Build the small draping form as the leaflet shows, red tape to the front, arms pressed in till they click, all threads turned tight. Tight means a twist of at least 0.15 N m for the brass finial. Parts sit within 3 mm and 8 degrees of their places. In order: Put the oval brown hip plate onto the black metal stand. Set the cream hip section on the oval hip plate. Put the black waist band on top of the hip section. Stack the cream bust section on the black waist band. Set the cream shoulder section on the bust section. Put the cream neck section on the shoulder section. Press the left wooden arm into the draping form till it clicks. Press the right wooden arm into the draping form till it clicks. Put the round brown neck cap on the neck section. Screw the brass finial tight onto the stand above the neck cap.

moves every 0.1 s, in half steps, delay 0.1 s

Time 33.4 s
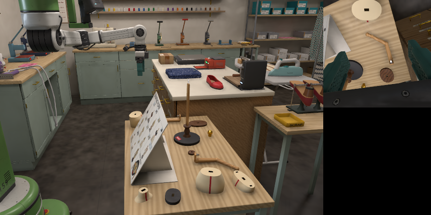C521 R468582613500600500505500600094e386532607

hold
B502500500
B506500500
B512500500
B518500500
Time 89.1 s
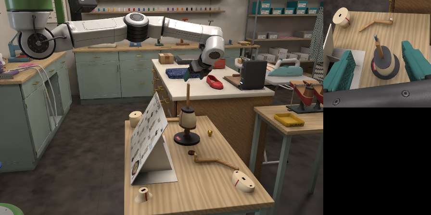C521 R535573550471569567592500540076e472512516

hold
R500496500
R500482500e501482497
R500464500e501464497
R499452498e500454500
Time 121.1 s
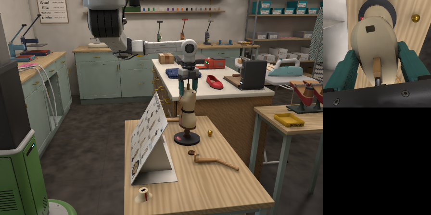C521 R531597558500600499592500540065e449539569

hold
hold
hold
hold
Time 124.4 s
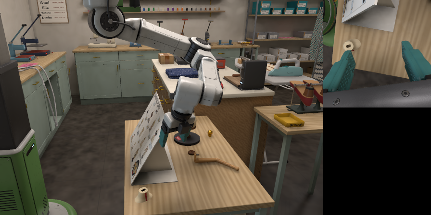C521 R501614449481591536589500546076e533539506

R427580477507498503500
R427580477508498505500
R427578477508498505500
R434570480507500503500
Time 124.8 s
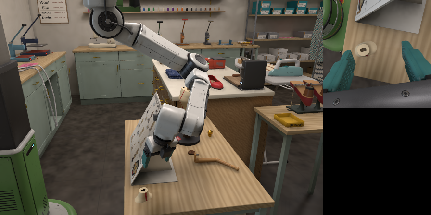C521 R486631444478588542588500547076e528554495

R442562482505500504500
R457546487504500502500
R470532490503500501500e487520475
R485516495
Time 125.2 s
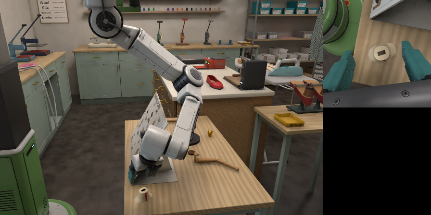C521 R478640442477587544588500547076e523562487

R496504498
hold
hold
hold
R505522504500490500488
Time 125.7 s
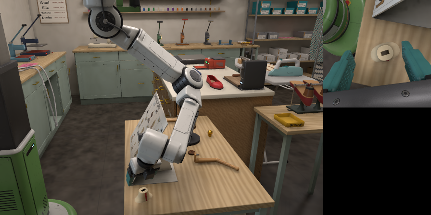C521 R477641441477587544588500547076e523563487

R510544505500482500479
R510558505500482500500
R510560505500484500500
R507550503498490501500
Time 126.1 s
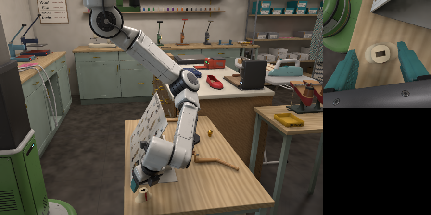C521 R480653443471586541581500558055e519567490

R503534501
R500516500
hold
hold
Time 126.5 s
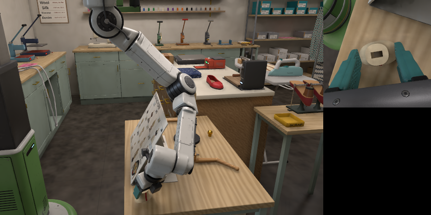C521 R480656443470587540581500559055e517569491

R500500500500500500460
R500500500500500500460
R500500500500500500460
hold
R500498500500500500460
R500498500500500500462
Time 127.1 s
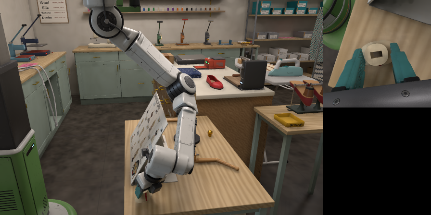C521 R480656443470587540581500559038e517569491

hold
hold
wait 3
R500478500
R500452500e519478505
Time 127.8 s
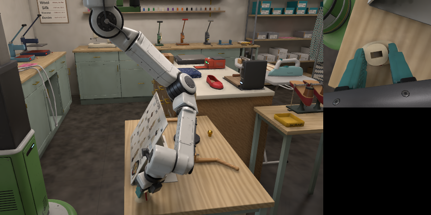C521 R480653443470587540581500559037e518568491

R500426500
R498410501
R498400501
R500398500
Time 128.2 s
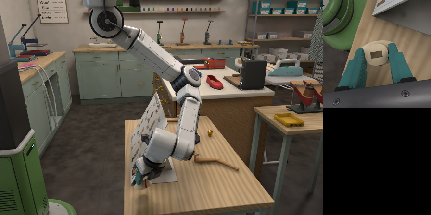C521 R480637443471587540581501559037e523561494

R500398500e526464505
R500398500e529458498
R500400500e539438488
R498402501e540432485
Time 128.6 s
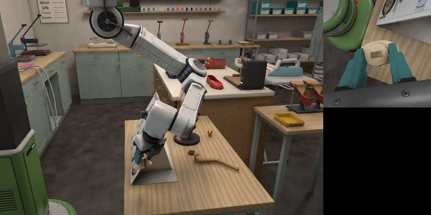C521 R480615443471587540581500559037e530551494

R498412501e538428481
R500424500e530438484
R499442498e520458490
R499462498
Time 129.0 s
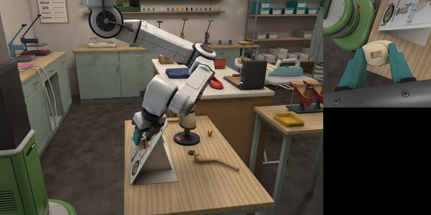C521 R480598443470587540581500559037e536539491

R500480500
hold
hold
hold
B500502500
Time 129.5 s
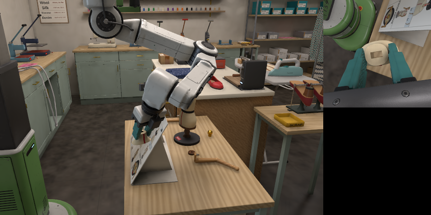C521 R480596443470587540581500559037e537538491

B500507500
R498500501 B500515500
B501523500
B501531500
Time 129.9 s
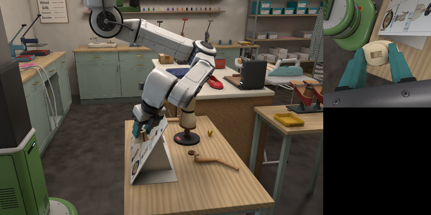C521 R479596449470587540581500559037e536538497

B500538499
B500544499
B501549500
B501553500
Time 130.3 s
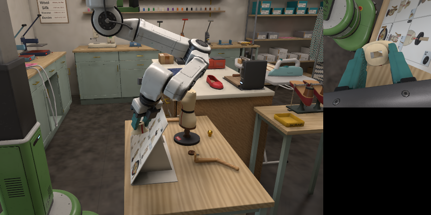C521 R476596467470587540581500559037e533538516

B501557500
B501559499
B501560499
B501561500
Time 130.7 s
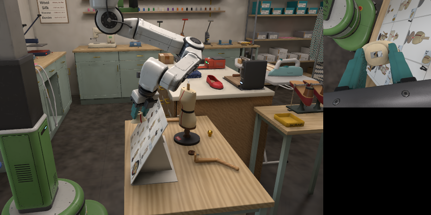C521 R473596493470587540581501558037e530538541

B501560500
B501557500
B501554500
B500550499
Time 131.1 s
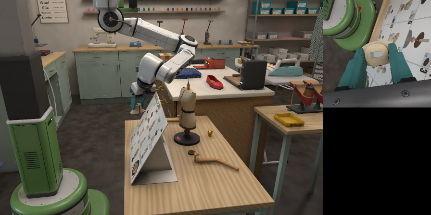C521 R470596518470587540581501558037e527538567

B500545499
B501539500
B501532500
B500525500
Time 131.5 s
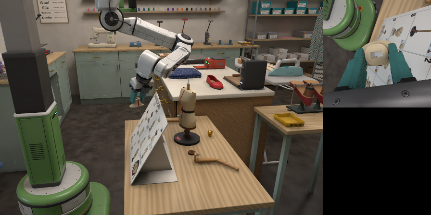C521 R467596536471587540581501558037e524538584

B500517500
B500509500
hold
hold
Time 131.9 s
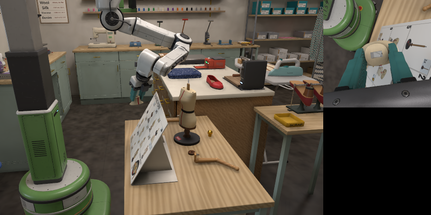C521 R467596540471587540581501558037e524538589

hold
hold
hold
R515486502500514500500
R531470504500532500500e521446477
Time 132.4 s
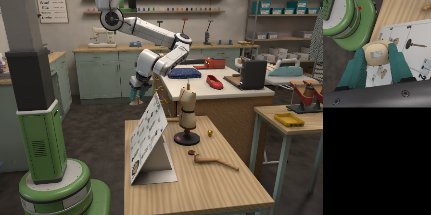C521 R469594540473587542585501552037e524537588

R548454505500546500500e530404460
R558446506502556499500e530382458
R564442505500562500500e520384464
R566442504500562500500e511384472
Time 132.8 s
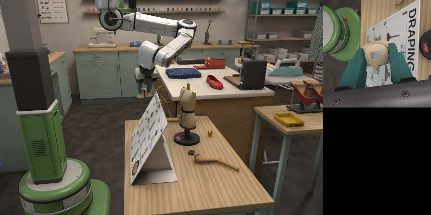C521 R481583542493587549599501513037e530514580

R567444506500562500500e503396486
R569446505502562499500e499416498
R572454502502564499500e499448517
R574462501500564500500
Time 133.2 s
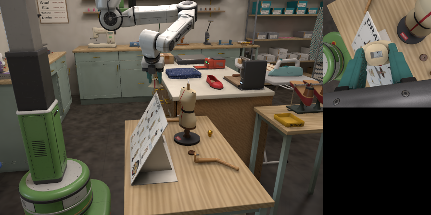C521 R497573542516587547594501467037e530497580

R577470502500562500500
R580476500499562498500
R582486499499562498500
R582490499500562500500e487458555
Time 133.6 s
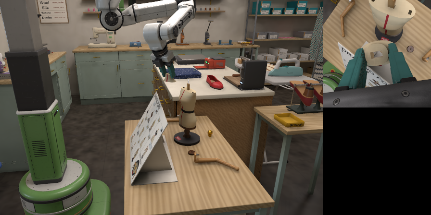C521 R512569542533587537574500433037e528488589

R577496499500558500500e484462554
R567498498499550498500e485472552
R551500499499538498500e488482541
R534498498500526500500
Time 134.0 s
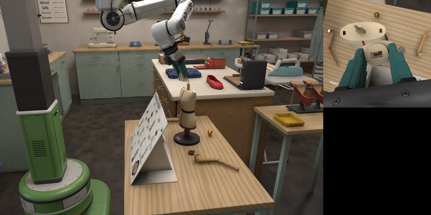C521 R526568542544587523545500411037e525482599

R516500499500514500500
hold
hold
hold
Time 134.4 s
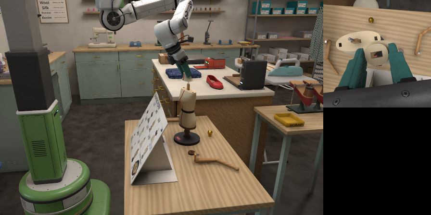C521 R528568542546587520540500408037e524481601

hold
R504500521
R510502546
R515504562
R516506563
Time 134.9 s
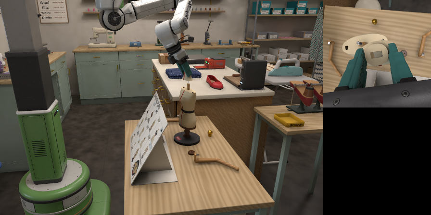C521 R531569552546587520540500408037e522480610

R511508552
R507512534
R502518515
R500524504
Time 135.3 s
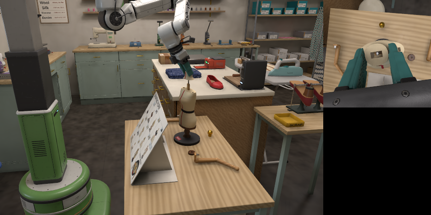C521 R532572558546587520540500408037e519481618

R500526500e508514490
R499526498
R500522500
R500518500
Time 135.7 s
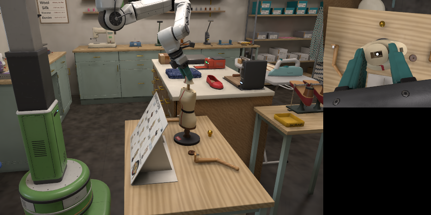C521 R532578558546587520540500408037e520484616

hold
hold
hold
hold
R500518500
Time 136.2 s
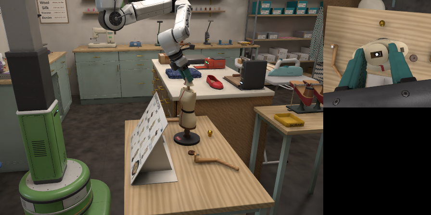C521 R532578558546587520540500408037e520485616

R500536500
R500536500
R500522500
R498510501
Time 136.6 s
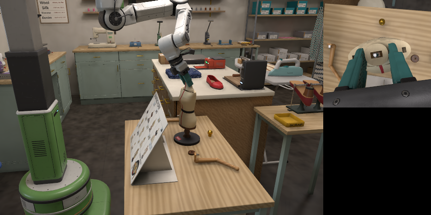C521 R532585558546587520540500408037e522491615

R498504501500500500517
hold
hold
hold
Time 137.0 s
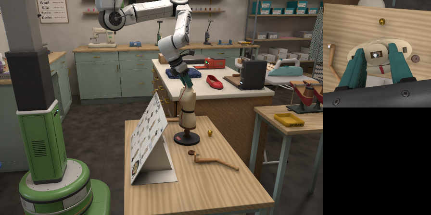C521 R532585558546587520540500408046e522491615

hold
hold
hold
hold
R490476495
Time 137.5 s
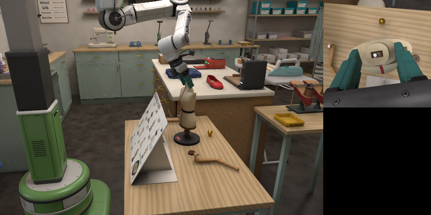C521 R532585558546587520540500408054e522491615

R479452489
R472432477499504503500
R472426463497508507500e492446484
R495448435495520515500
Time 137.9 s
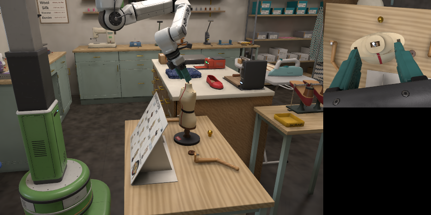C521 R527571552544588516535500407054e521482613

R519480408493534523500
R533502397493542530500
R536506398496542531500
R536508398496542531500
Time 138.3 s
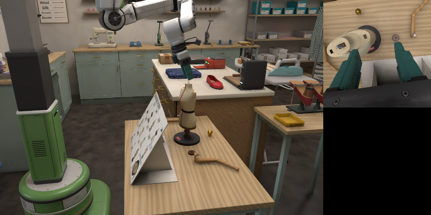C521 R532570533529596504511501401054e524485608

R535510401497542530500e523542446
R530508411500538526500e521538435
R525506423502534522500e518536437
R519504443502526518500e512528450
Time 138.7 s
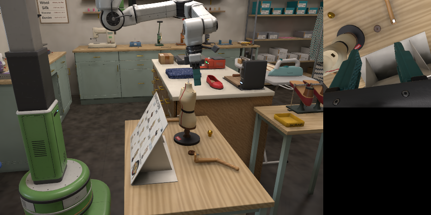C521 R539572512507600499480500402054e528494595

R515502463500516512500
R507500481500508504500
hold
R500500500
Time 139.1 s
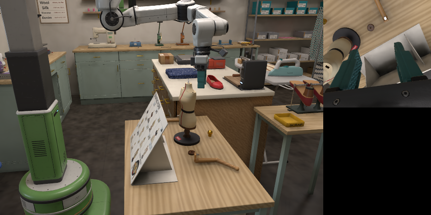C521 R541572509504600499475500403054e529496589

hold
hold
B500493500
B500481500
B499469500
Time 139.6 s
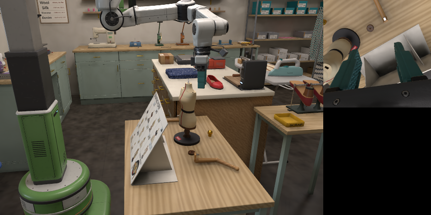C521 R542573503504600499475500403054e530496586

B499460500
B499455500
B499453500
B498454500
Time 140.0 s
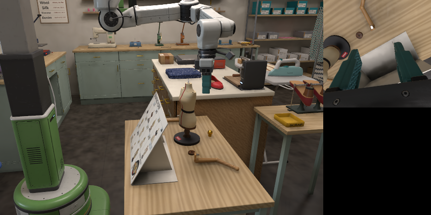C521 R544573483504600499475500403054e532496567

B498460500
B499469499
B500481499
hold
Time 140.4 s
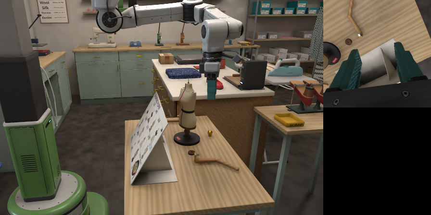C521 R545573471504600499475500403054e533496553

hold
hold
hold
hold
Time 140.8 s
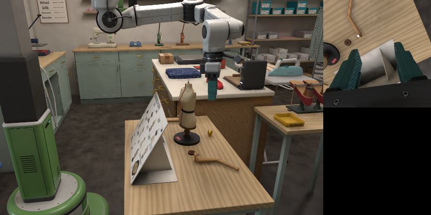C521 R545573472504600499475500403054e534496553

hold
R504524510500498500500
R508550521500494500500
R513576532501490502500
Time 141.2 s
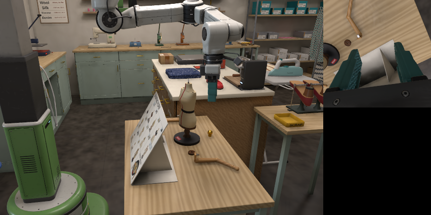C521 R546578474504600499477500403054e534500554

R514590538501488502500e499548522
R516598542501488502500e497550521
R516600542498488501503e494552525
R515600543498488501500
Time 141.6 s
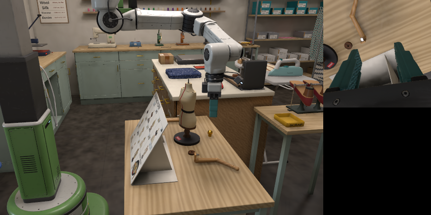C521 R550601484502600499486500401054e533511559

R516600544501488502500
R516598542501488502500
R515600540500488500500e485562514
R516600542500488500500e485556510
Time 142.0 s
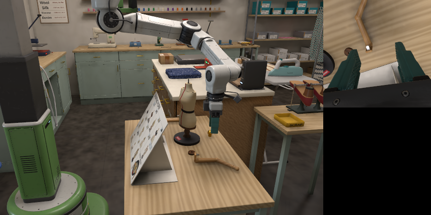C521 R553620491501600500494500400057e530525562

R516598542500488500500e484556505
R514590538500488500500e483556503
R513576532500490500500e482550504
R510558524500492500500e486538500
